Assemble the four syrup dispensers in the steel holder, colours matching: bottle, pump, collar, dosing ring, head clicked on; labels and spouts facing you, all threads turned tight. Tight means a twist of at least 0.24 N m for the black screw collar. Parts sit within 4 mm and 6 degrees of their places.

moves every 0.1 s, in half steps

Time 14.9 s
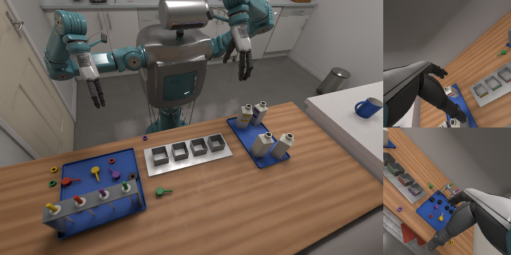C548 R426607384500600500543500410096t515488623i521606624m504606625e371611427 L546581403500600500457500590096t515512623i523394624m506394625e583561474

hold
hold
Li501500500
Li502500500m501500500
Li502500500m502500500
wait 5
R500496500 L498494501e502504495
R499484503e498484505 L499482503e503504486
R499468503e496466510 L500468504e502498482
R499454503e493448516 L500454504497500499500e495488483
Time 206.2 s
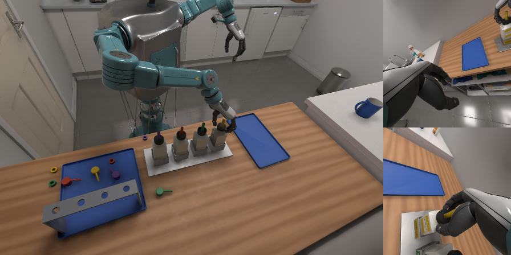C548 R544637381499600499592500460037t515520625i524573625m507573625e456571367 L564605487500600499418500557045t515484624i523423625m506423626e555558574

R501502497502454499500t500506500m500495500
R502502499500478500500t500505500i500495500m500495500
R502500499500494500500t500500499i500495500m499500500
Rt500503499i500499499m500499499
Rt501508498i500498499m500497498
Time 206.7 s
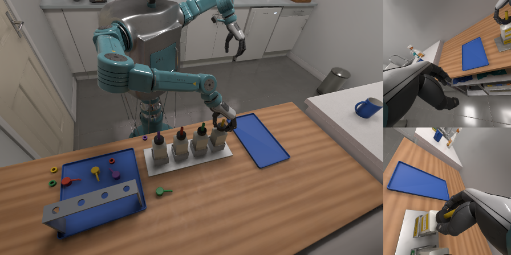C548 R545637381500600500597500474032t515522624i524570625m506570625e453572366 L564605487500600500418500557045t515484624i523423625m506423626e555558574

Rt501511498m500496499
Rt501509499
hold
R500498500t500507499i499497500
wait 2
R500500500500546500500e520506507
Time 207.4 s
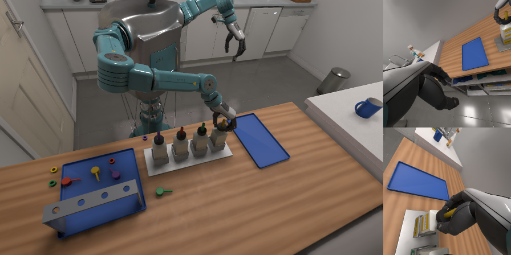C548 R545637381499600500595501470031t515524624i524571626m506570625e453572366 L564605487500600500418500557045t515484624i523423625m506423626e555558574

R500500500500590500500
R503500501499608498500t501508499i500496499
R503500501497612499500t501510498i499495499m500495499
R500500500498612501500e586502554
R500500500498612501500t502512497i499494498m500493498e583494564
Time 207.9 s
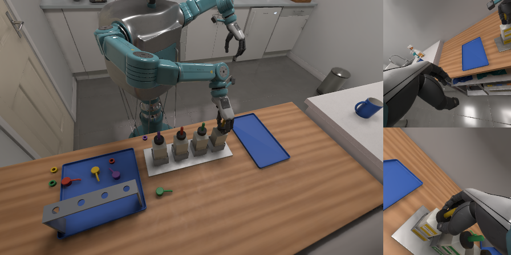C548 R545637381500600500528500404031t514524624i523570625m506569625e470573375 L564605487500600500418500557045t515484624i523423625m506423626e555559574

R500500500498612501500i500494499
R500498500498612501500
R498500501498610501500e568528574
R499500503498604501500t501509498i499496499m500495498
R499500503498580501500t500503500i499499500m500498500
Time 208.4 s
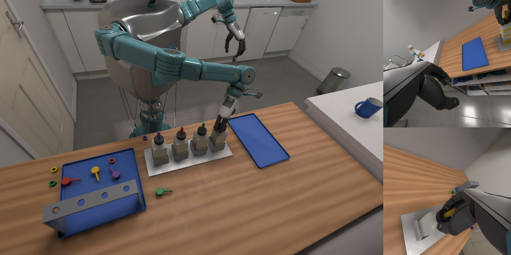C548 R545637381499600500435500424030t515524624i524570625m507569625e489578394 L564605487500600500418500557045t515484624i523423625m506423626e555558574

R498502501500546500500t500499500i500501500m500501500
R499500498499490498500t500499500i500502500m500501500
R501500497499440498500t500499500i500502500m500502500
R499498498500410500500t500498500i500503500m500503500e449464432
R499500498500398500500t500496500i500503500m500504500
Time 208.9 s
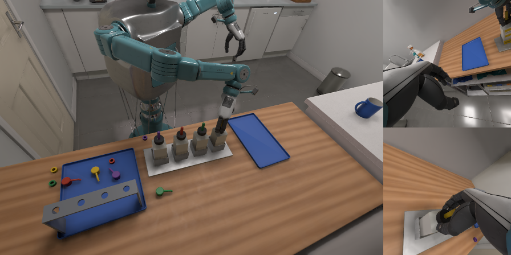C548 R545637381500600499466499406037t515521625i524573626m507573626e486577390 L564605487500600500418500557045t515484624i523423625m506423626e555558574

R499500498500392500500t500497500
R500500500501390502500e427476434
R501500502501390502500
R499500503503392501500e420490444
R498500501503392501500
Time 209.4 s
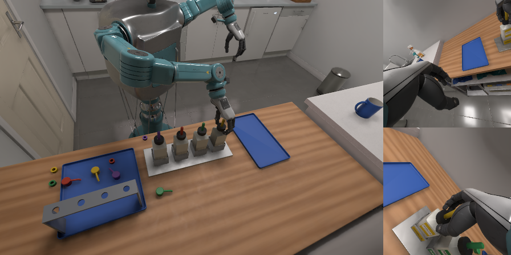C548 R545637381499600500562500421041t515519625i524575626m507575626e467571373 L564605487500600499418500557045t515484624i523423625m506423626e555559574

R500500500502390499500e423506457
R501500497502406499500t501506500i500494500m500494500
R501500497502434499500
R502502499502464499500t500506500i500494500m500494500
R500500500500486500500t500500499i500499500m500494500
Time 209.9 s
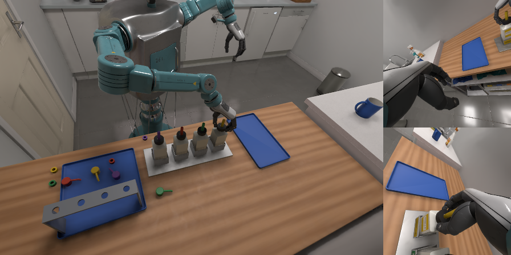C548 R545637381500600500596500473032t515522625i524570626m507569626e453573366 L564605487500600500418500557045t515484624i523423625m506423626e555558574

R500500500500496500500t500503499i499498499m500498499
Rt500508498i499496499m500497498
Rt500510498
Rt500508499m500498499
R500500500500530500500t501514497i499493498m500495498e512506504
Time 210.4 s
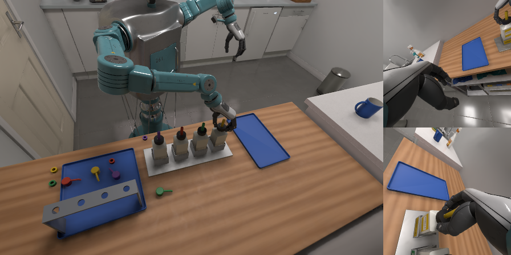C548 R545637381500600500596500471031t515523624i524570625m507569625e453573366 L564605487500600500418500557045t515484624i523423625m506423626e555558574

R500500500500574500500t501522494i499489497m499490496
R500500500500602500500t502526492i498487496m499488495
R502500499498610501500t503528491i498486496m499487495
R500500500497600499500t504531490i498484496m500486495
R500500500497580499500t504532488i498484495m500485494e561502540
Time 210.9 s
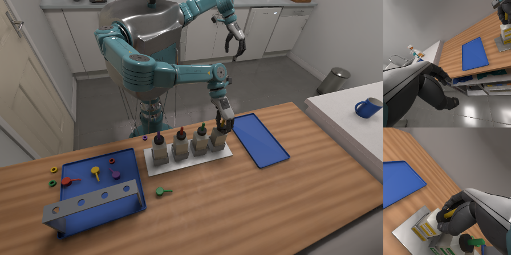C548 R545637381500600500540500408029t513525624i524568625m506568625e468575373 L564605487500600500418500557045t515484624i523423625m506423626e555559574

R500500500500566500500e552492540
R500498500500562500500t507532488
R500498500498562501500t510532489
R500498500498562501500
R498498501500560500500t514532489m498483494e539508538
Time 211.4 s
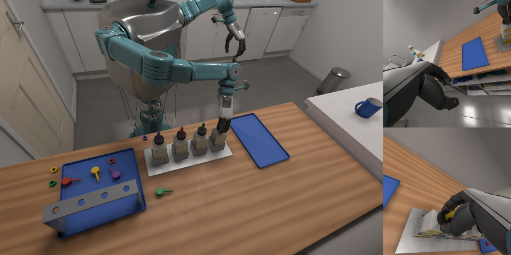C548 R545637381500600500484500401027t505526623i525566624m508570625e480576383 L564606487500600500418500557045t515484624i523423625m506423626e555558574

R497498499500560500500t517532488i497486496m498482493
R498500501500490500500
Rt521532488
hold
hold
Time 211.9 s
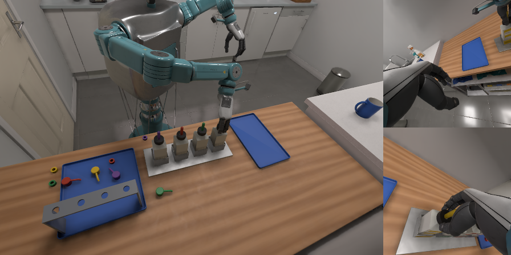C548 R545637381500600500485500401028t509525624i525567625m507569625e481576384 L564605487500600500418500557045t515484624i523423625m506423626e555559574

R502500499t517533487i497485495
hold
Rt513524493i497489497m498487496
R500498500t504507499i499497499m499496499
Rt500499500i500501500m500501500
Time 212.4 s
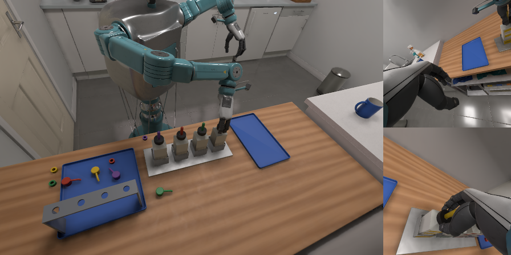C548 R545637381500600500485500401030t508524624i525568625m507570625e481576384 L564605487500600500418500557045t515484624i523423625m506423626e555559574

R500496500t500499500i500501500m501501500
Rt501499500i500502500m501502500
R500496500t501499500i500502500m500502500
R500494500t502493500i500506500m500506500
R500482500t505493500i499507500m499506500
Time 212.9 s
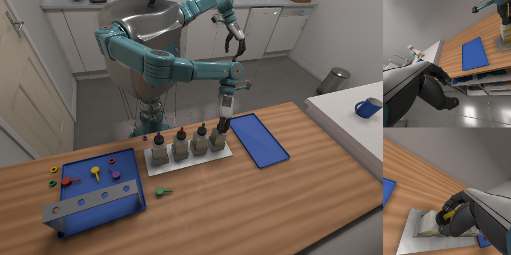C548 R545635381500600500484500401040t509519624i525573625m507575625e481575384 L564605487500600500418500557045t515484624i523423625m506423626e555559574

R490466497t505496500i499504500m499503500
R459446484m499500500e463460472
R426436471t503505501i500496500m500496500e436434457
R404446463t502506501i500495500m500495500e413426455
R393462463i500495500m500495500e402440453
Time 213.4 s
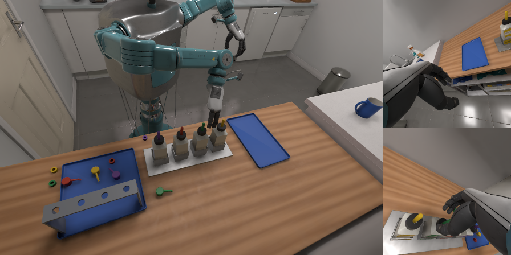C548 R529622375501600500484500401036t515521625i524572625m507573626e468563376 L564605487500600500418500557045t515484624i523423625m506423626e555559574

R388476461501502502500t500505500i500496500m500495500e398466454
R387486459t500505499m500497499e392488455
R387496459t501515496i499493498m500493497e389502460
R386500461t500504499i500498499m500498499e384510466
R385506464t501510498i499495499m500495499e380522474
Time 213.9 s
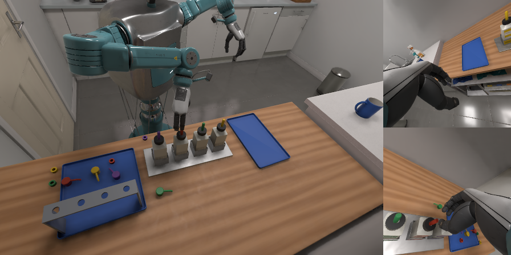C548 R498620365501600500483500401019t516531623i524566624m506566624e439560365 L564605487500600499418500557045t515484624i523423625m506423626e555558574

R386510463t499493502i500503501m500502502e378528484
R388514462
R387516465
R385520466
R388524467
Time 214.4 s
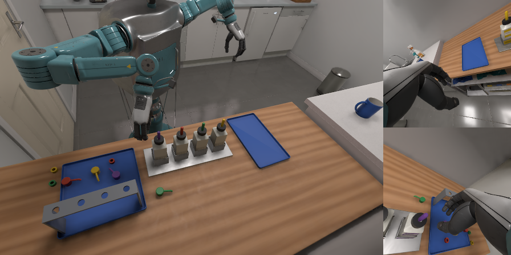C548 R468624355500600500483500401027t515526624i523568625m506568625e404572364 L564605487500600499418500557045t515484624i523423625m506423626e555559574

R388528467
R387530469
R388534471
R388536473
R389538475
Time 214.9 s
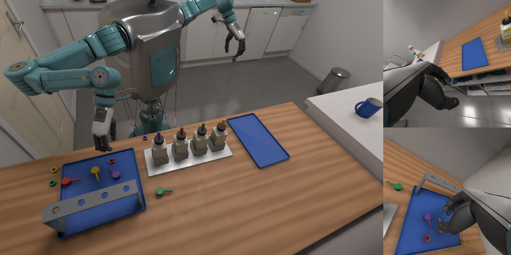C548 R438632348500600500483500401028t515525624i523568625m506568625e373595383 L564605487500600499418500557045t515484624i523423625m506423626e555559574

R388540478e431556609
R389544480e443546611
R391548481500502500500e454532606
R393552484e464520600
R394554488e467494590
